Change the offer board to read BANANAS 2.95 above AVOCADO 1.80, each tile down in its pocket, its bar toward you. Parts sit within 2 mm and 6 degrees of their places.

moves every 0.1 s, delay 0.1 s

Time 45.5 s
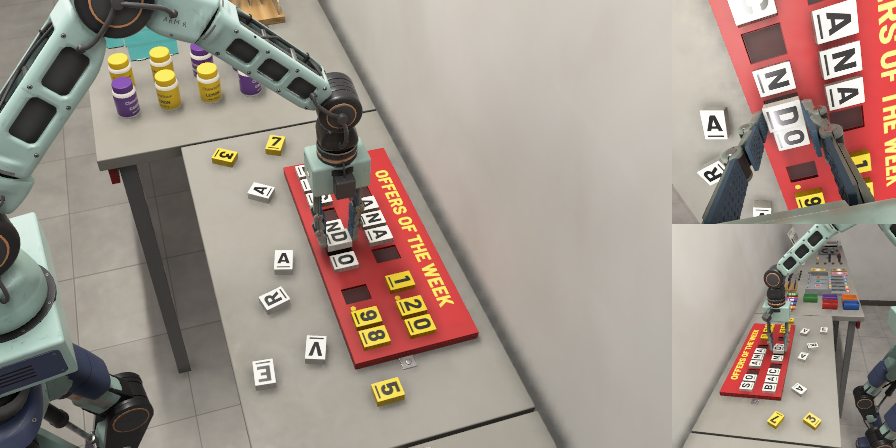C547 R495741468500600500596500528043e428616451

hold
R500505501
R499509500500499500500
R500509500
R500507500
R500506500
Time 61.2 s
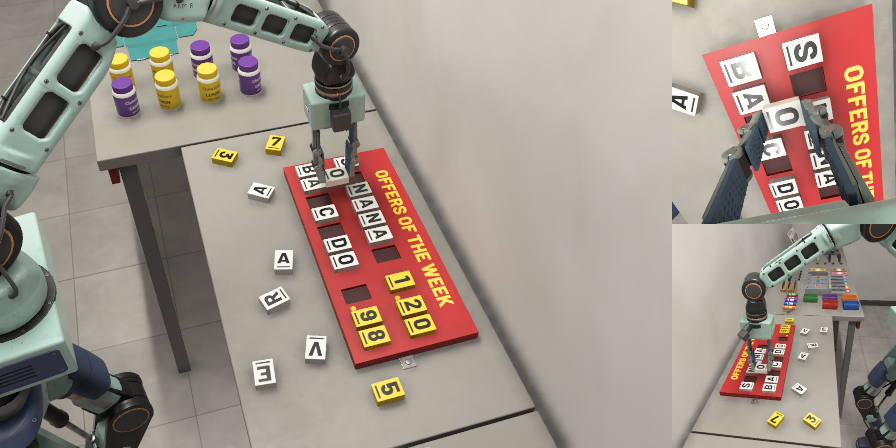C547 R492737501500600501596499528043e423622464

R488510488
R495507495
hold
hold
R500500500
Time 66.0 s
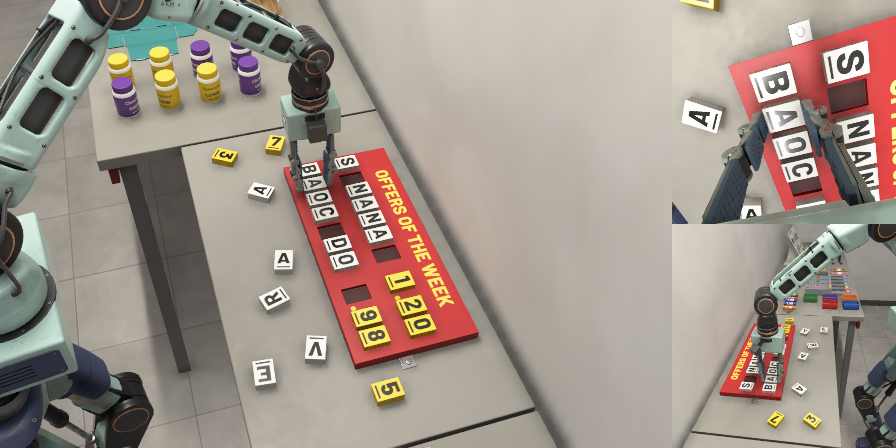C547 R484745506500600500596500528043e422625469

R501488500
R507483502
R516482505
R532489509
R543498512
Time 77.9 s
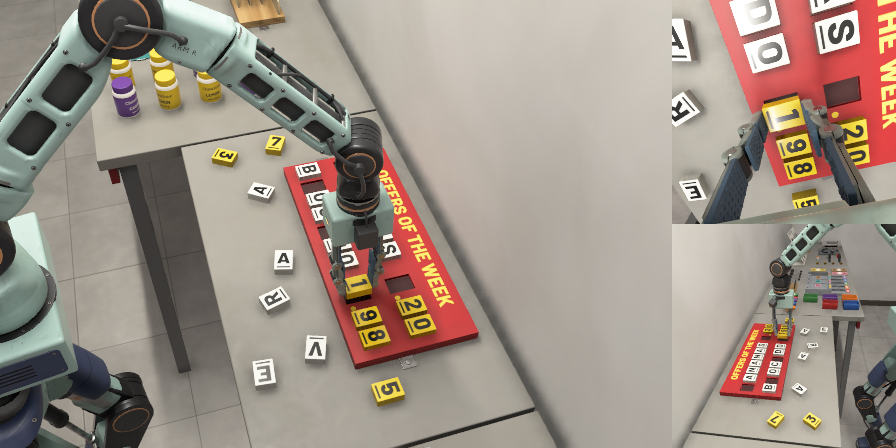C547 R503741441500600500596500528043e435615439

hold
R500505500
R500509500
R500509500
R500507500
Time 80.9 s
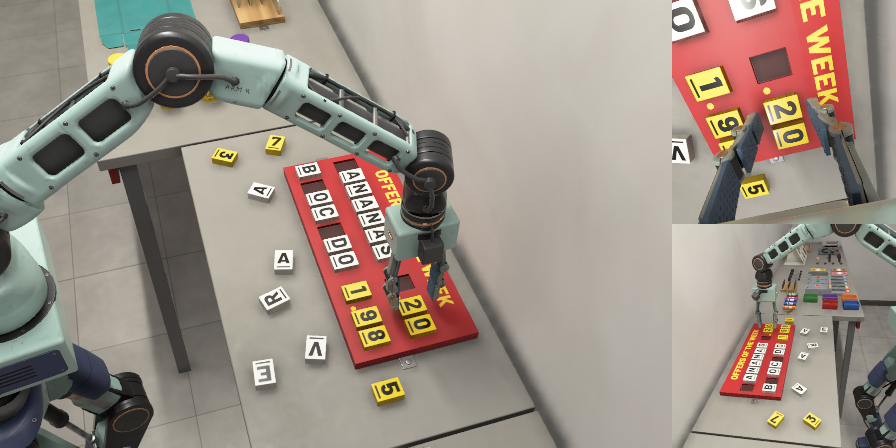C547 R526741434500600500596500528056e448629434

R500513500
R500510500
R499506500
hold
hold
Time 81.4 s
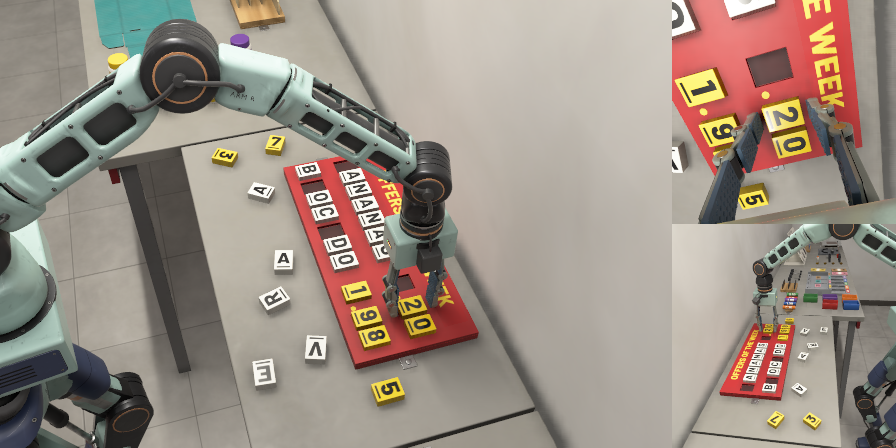C547 R526745434500600500596500528056e449631435

R500500500500500500478
hold
hold
hold
hold
hold
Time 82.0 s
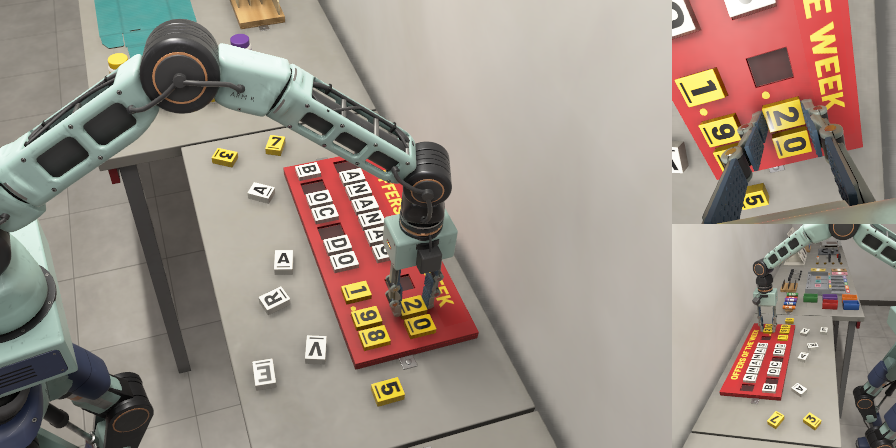C547 R526745434500600500596500528043e449631435

R500499500
R500494500
R500488501
R499484505
R497483511
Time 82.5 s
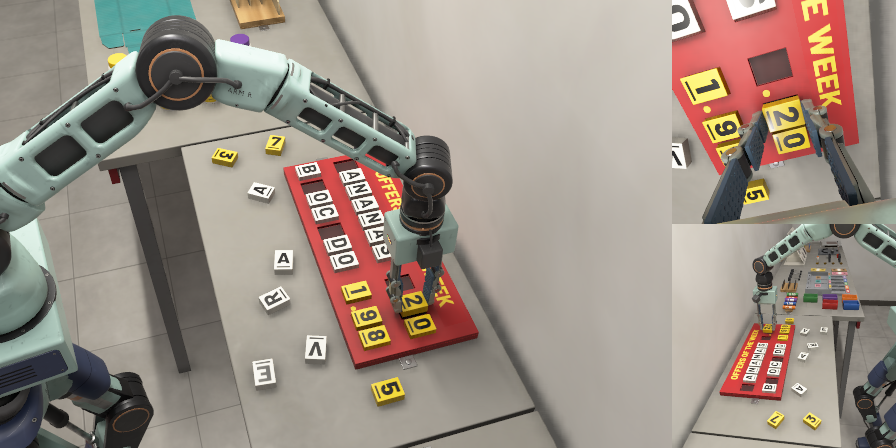C547 R525740435500600500596500528043e448629435

R493489522
R491498530
R492506527
R495509517
R498507507
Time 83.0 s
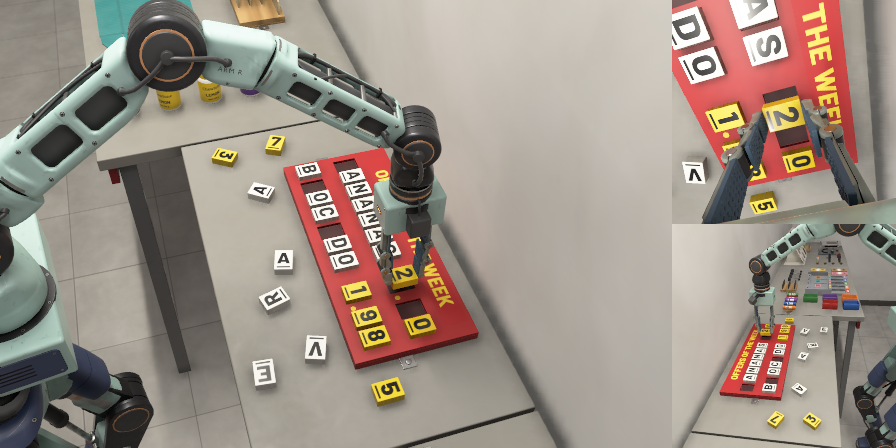C547 R522740446500600500596500528043e445628441

hold
hold
hold
R500504500
R500508500
R500509500
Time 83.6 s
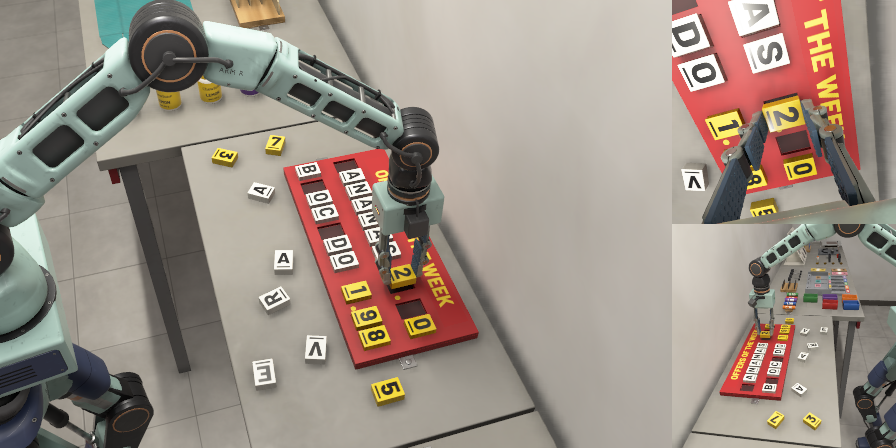C547 R522742447500600500596500528043e446629441

R500507500
R500506500
R500505500
hold
hold
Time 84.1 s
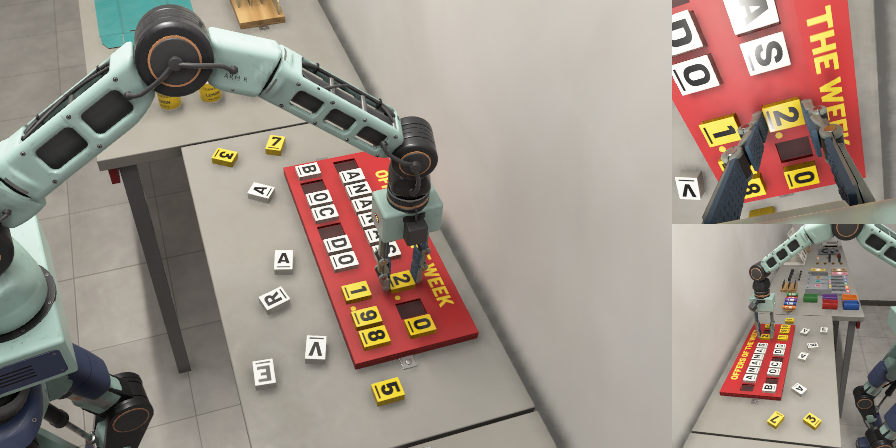C547 R522745447500600500596500528043e446630441

hold
hold
R500501500500500500513
hold
hold
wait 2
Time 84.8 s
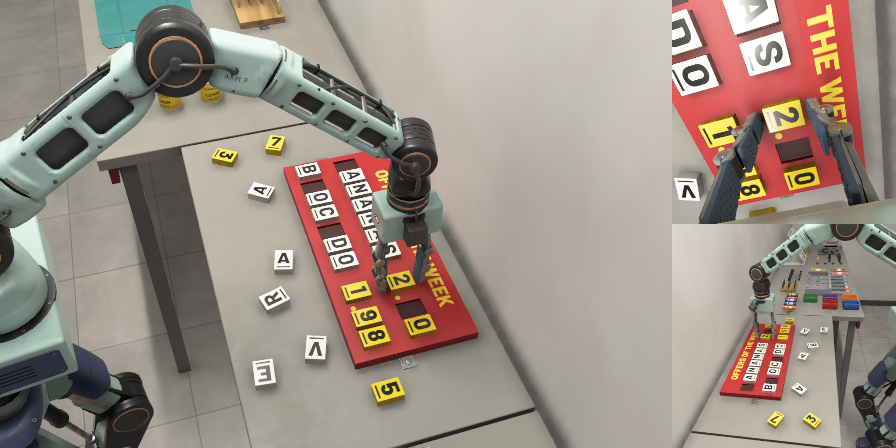C547 R522745447500600500596500528056e446630441

hold
R500496500
R500490500
R498484498
R495482494
R488485485
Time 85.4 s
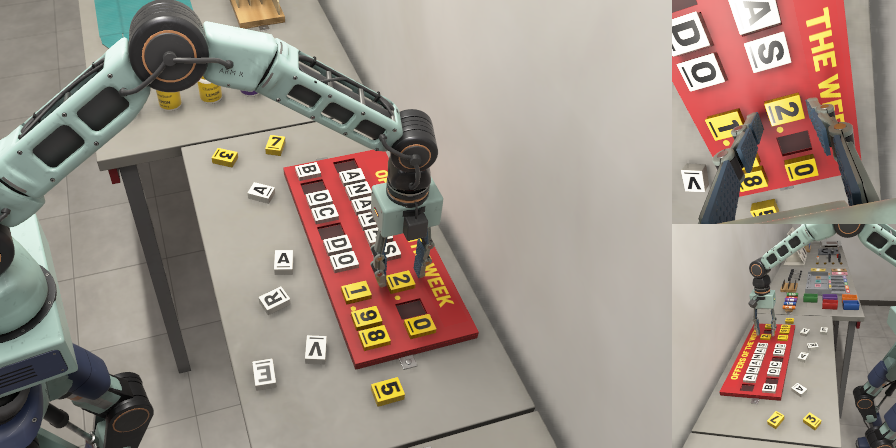C547 R520739445500600500596500528056e444626440

R481491475
R476497469
R474501468
R478505472
R485507481
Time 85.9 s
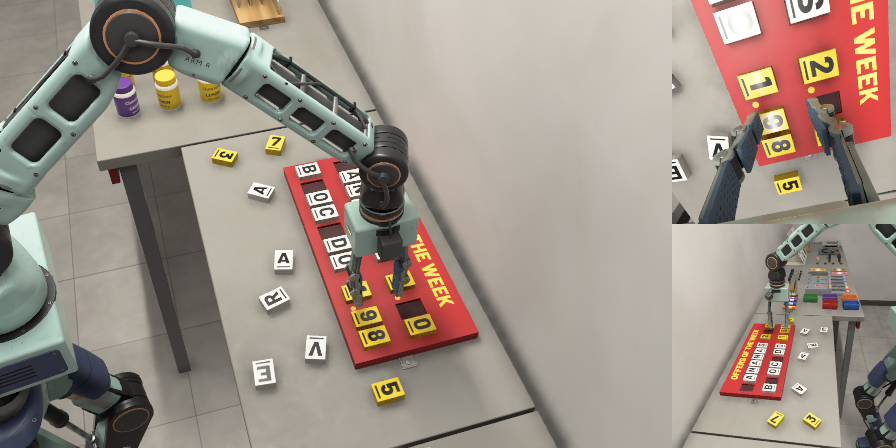C547 R509738431501600501596499528056e438616434

R492506491
R498503497
R500501499
hold
hold
R500505500
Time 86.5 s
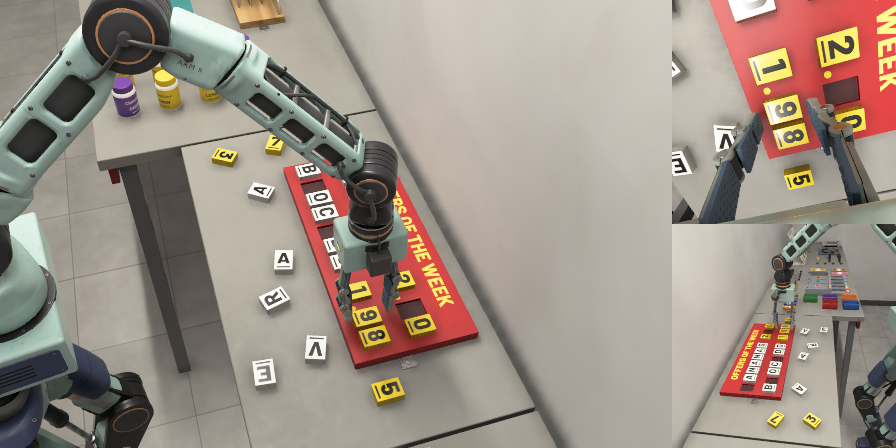C547 R507740428500600500596500528056e438616433

R500511500
R500513500
R500511500
R499506500
hold
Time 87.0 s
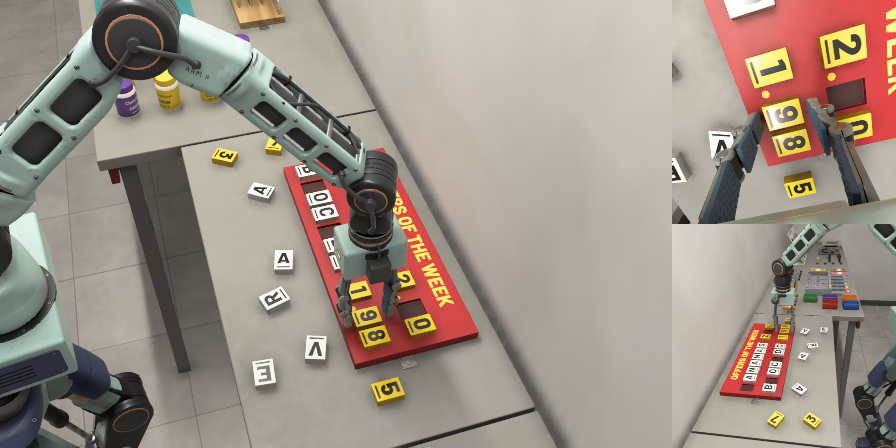C547 R507745428500600500596500528056e440618433

R500500500
R500500500500500500478
hold
hold
hold
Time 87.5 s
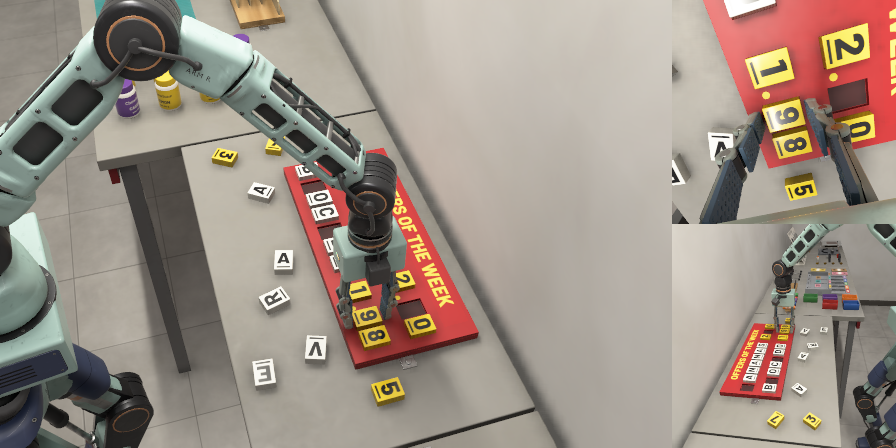C547 R507745428500600500596500528043e440618433

hold
hold
R500499500
R500494500
R502488501
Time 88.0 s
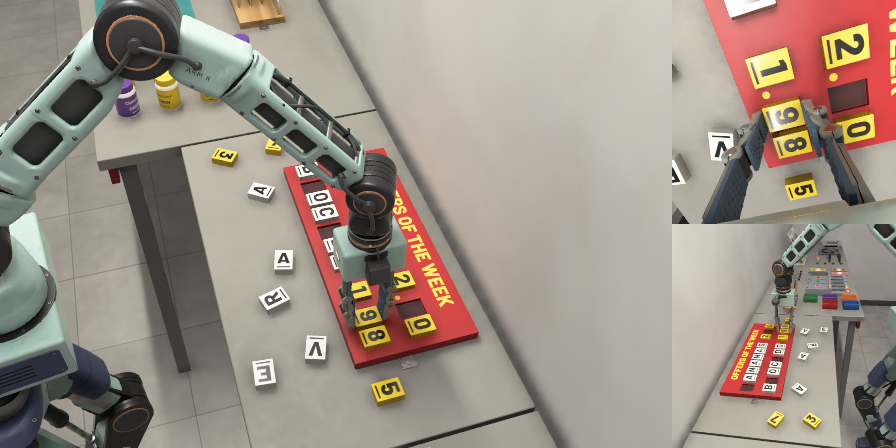C547 R507744428500600500596500528043e439618433

R507483502
R516482505
R532489509
R543499512
R537507511
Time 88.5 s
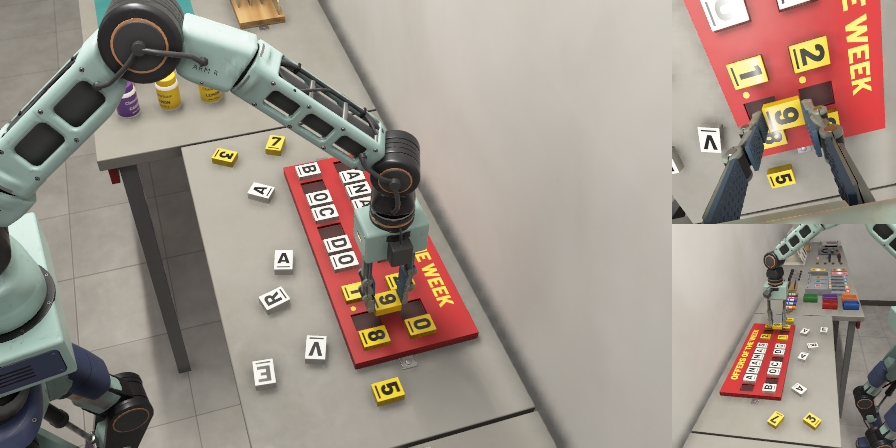C547 R520738432499600500596501528043e444623434

R523510507500500499500
R510506503
hold
R500500500
hold
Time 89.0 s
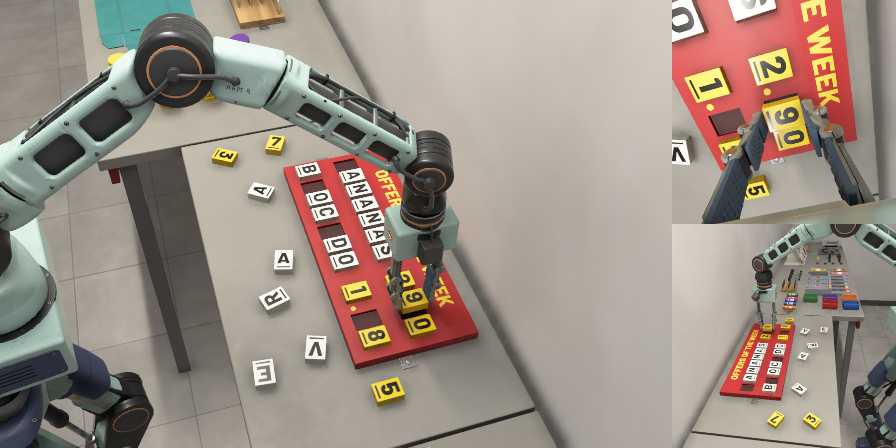C547 R526741434500600500596500528043e448629435

hold
R500504499
R500508499
R500509500
R500507500
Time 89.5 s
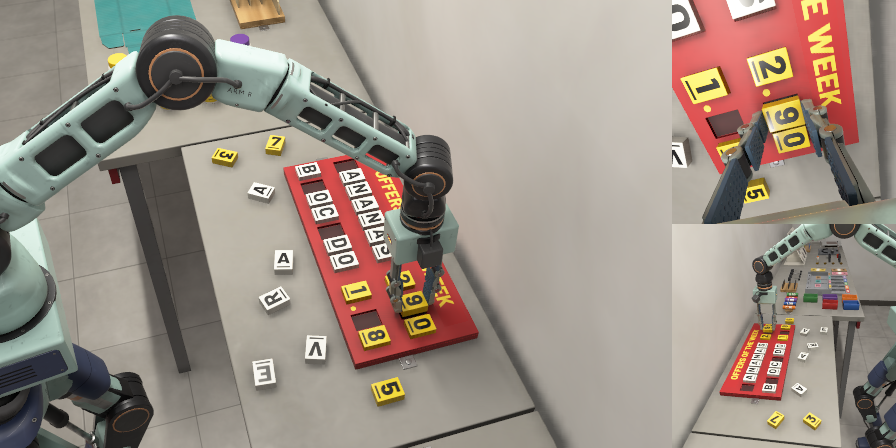C547 R526744434500600500596500528043e449630435

R499506500
R500505500
R500503500
hold
hold
R500500500500500500513
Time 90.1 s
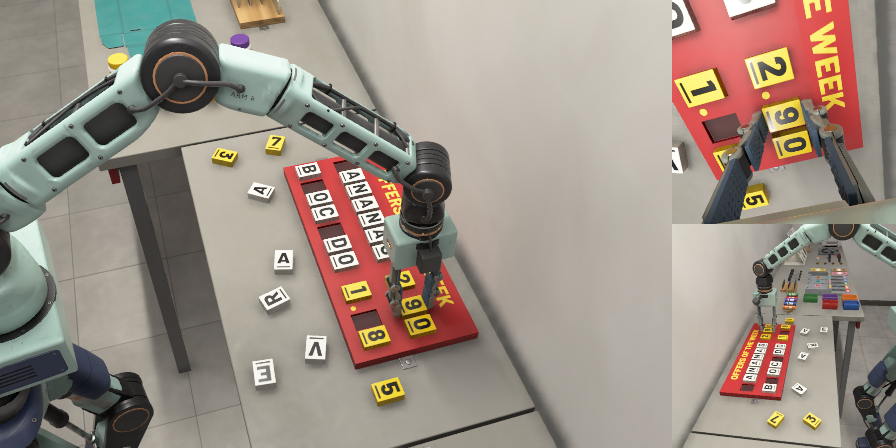C547 R526745434500600500596500528043e450631435

hold
hold
hold
hold
hold
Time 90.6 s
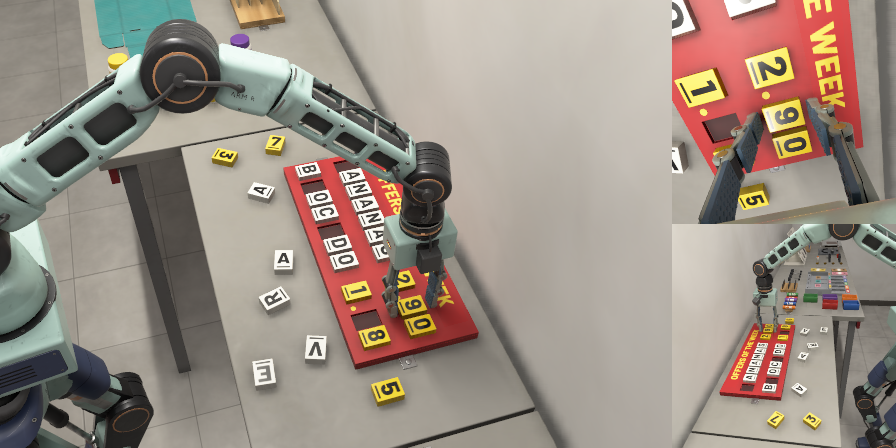C547 R526745434500600500596500528056e450631435

R500496500
R500490500
R498485498
R494483495
R487485488
R479491480
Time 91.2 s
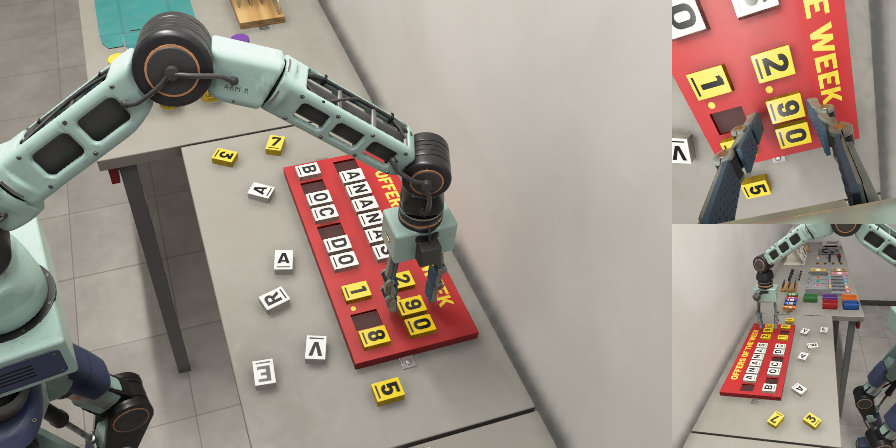C547 R524739432500600500596500528056e446625434

R474497475
R473501474
R477505479
R485507485
R492506492
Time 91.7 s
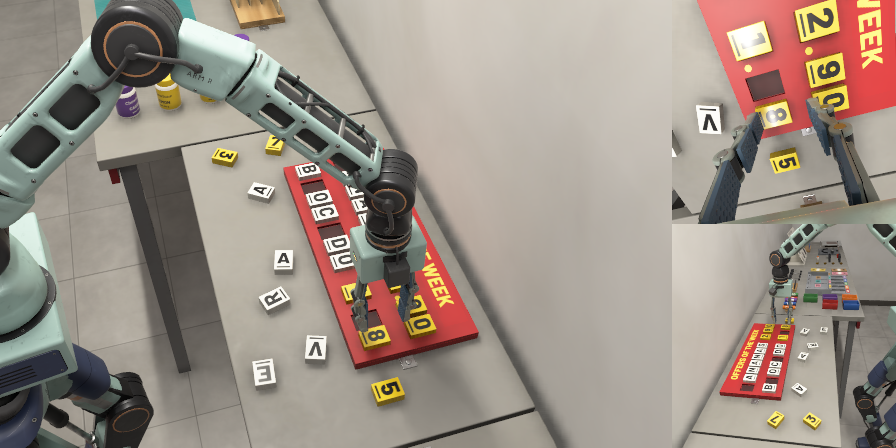C547 R511739420500600500596499528056e440617429

hold
hold
hold
hold
R500506500
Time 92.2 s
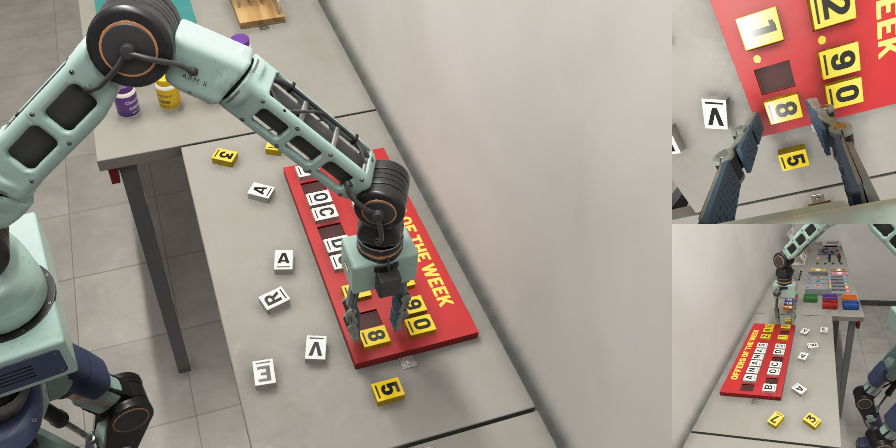C547 R510740419500600500596500528056e440617428

R500511501
R500513501
R500510500
R500506499
hold
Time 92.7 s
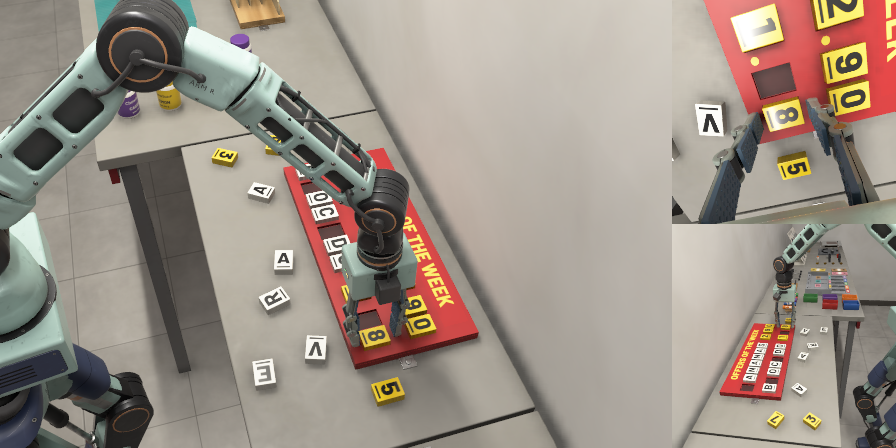C547 R510745419500600500596500528056e442619429

hold
R500500500500500500478
hold
hold
hold
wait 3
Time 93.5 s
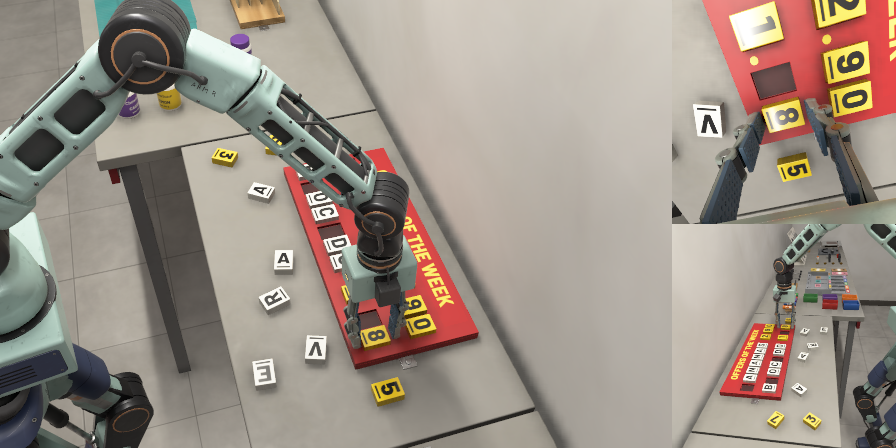C547 R510745419500600500596500528044e442619429

hold
R500499500
R500494500
R500488501
R499484504
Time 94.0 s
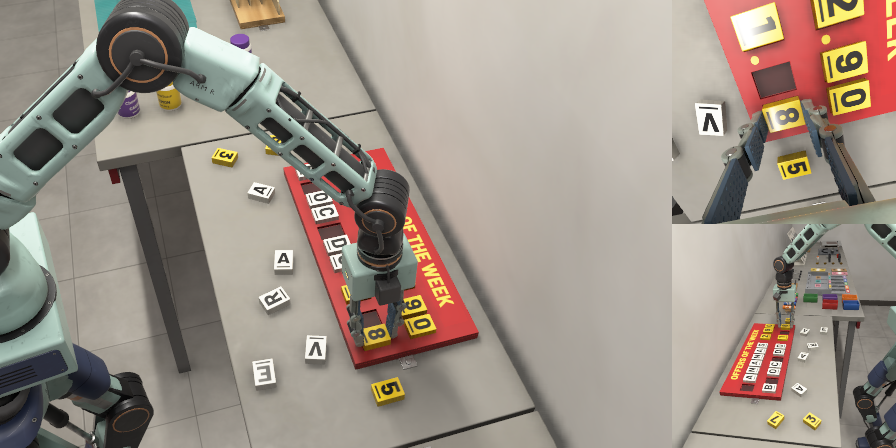C547 R510743419500600500596500528043e441618429

R497484508
R495490516
R494498522
R495505519
R496508512
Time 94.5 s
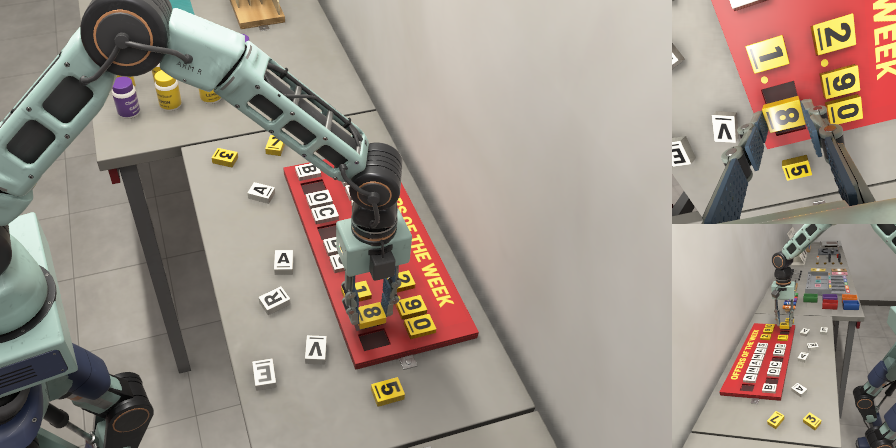C547 R507739427500600500596500528043e438616433

R498507505
hold
R500500500
hold
R500500500
R500504500
R500509500
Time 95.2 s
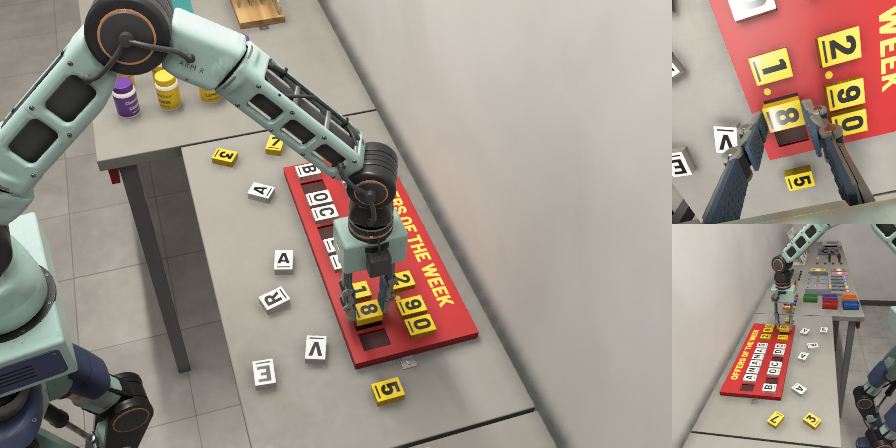C547 R507741429500600500596500528043e438616433

R500510500
R500507499
R500505499
R500504500
R500503500
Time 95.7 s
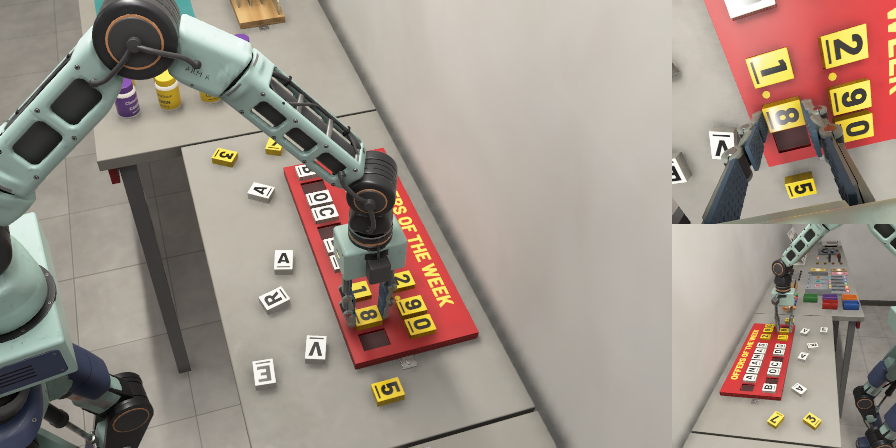C547 R507745428500600500596500528043e440618433

R500501500
hold
hold
R500501500500500500513
hold
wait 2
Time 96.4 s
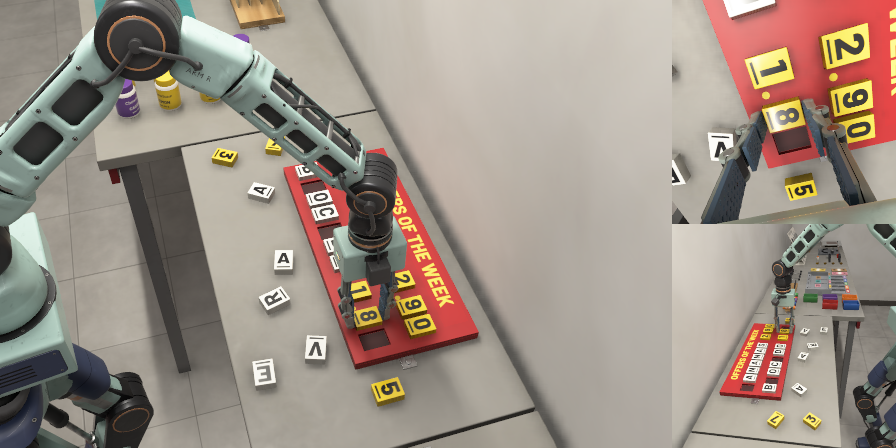C547 R507745428500600500596500528056e440618433

R500496500
R500490500
R503484500
R508482499
R517486496
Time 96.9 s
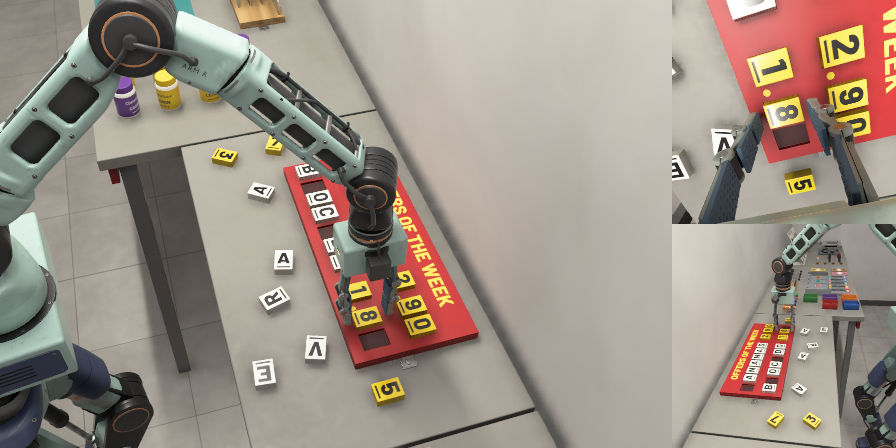C547 R508739428500600500596500528056e438616433

R528492494
R535498494
R538502494
R532505494
R521507495
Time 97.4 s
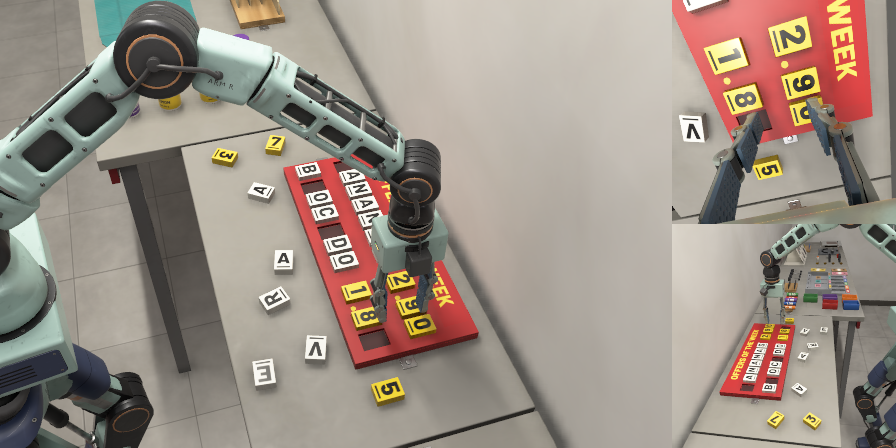C547 R524738425499600500596501528056e448627431

R511505498
R505503499
hold
R500500500
hold
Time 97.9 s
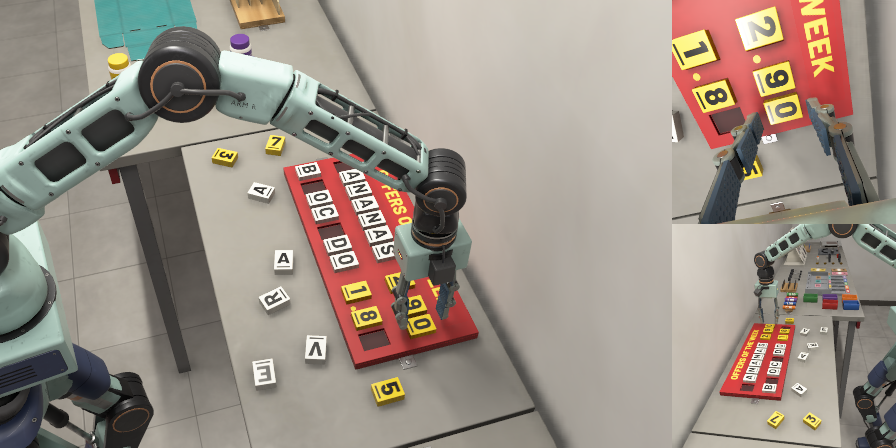C547 R529740424500600500596500528056e450630430

R500503500
R500508500
R500512500
R500512500
R500509500
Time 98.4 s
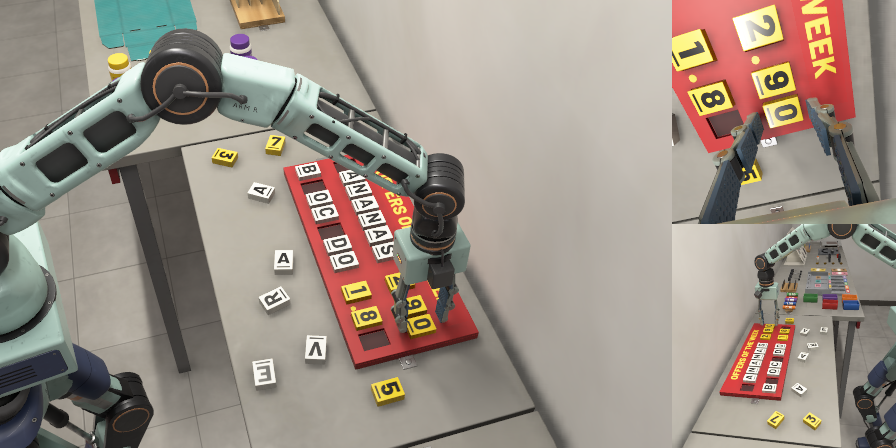C547 R529744424500600500596500528056e452632430

hold
hold
R500500500500500500478
hold
hold
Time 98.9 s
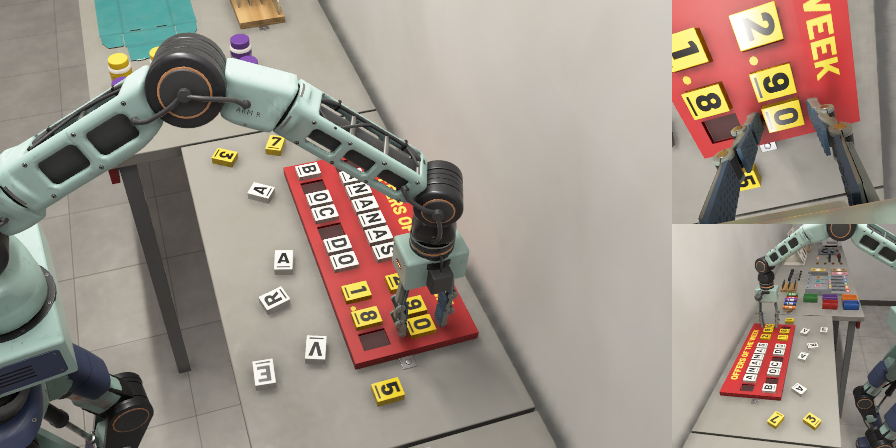C547 R529745424500600500596500528054e452633430

hold
R500500500
hold
R500499500
R500494500
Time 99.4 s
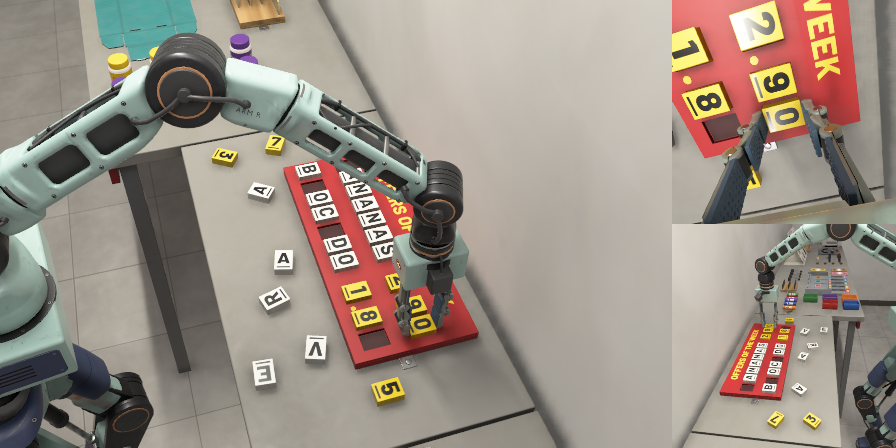C547 R529745424500600500596500528043e452633430

R499488500
R493483498
R483481495
R468488491
R457498487
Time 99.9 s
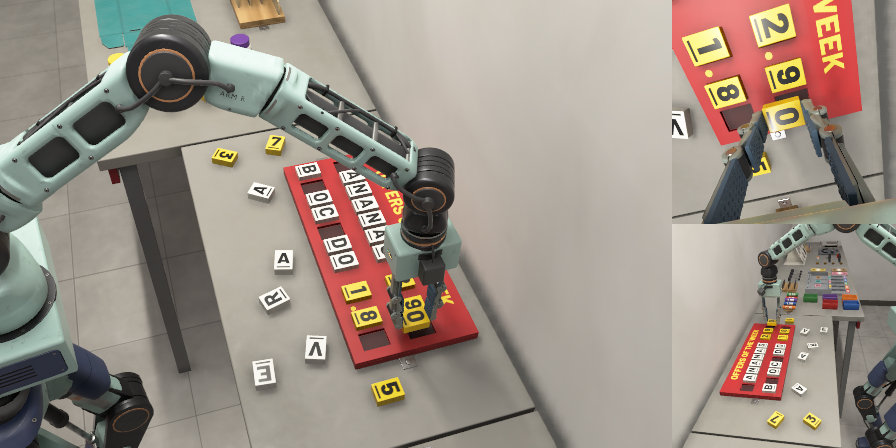C547 R521738422500600500596500528043e445623430

R464506489
R477509494
R490507498
hold
R500500500
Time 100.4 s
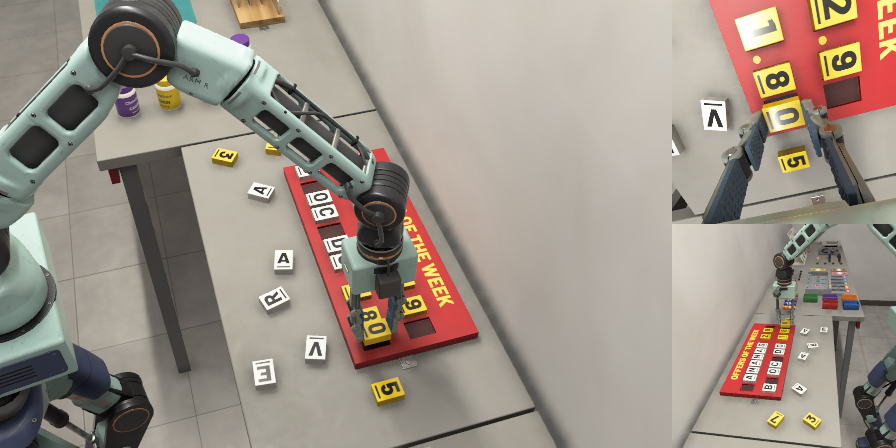C547 R510741419500600500596500528043e440617429

hold
R500501500
R500505500
R500509500
R500509500
R500507500
R500505500
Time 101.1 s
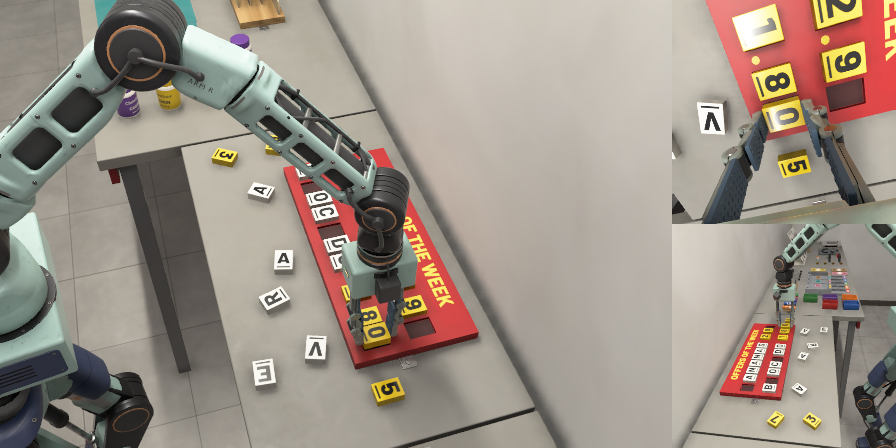C547 R510744419500600500596500528043e442619429

R500505500
hold
hold
R500501500500500500513
hold
